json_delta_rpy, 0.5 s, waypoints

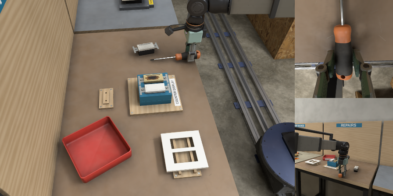R 693 -188 23, 0 0 -100, 0 -100 0, 32. Base. Camera 944 572 700, -7 -63 -77, -99 11 0

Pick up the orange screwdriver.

{"arm": {"position": {"x": -0.3, "y": 0.0, "z": -3.1}, "rotation": {"roll": 0.0, "pitch": -0.1, "yaw": 0.0}, "grip": 0.49}}
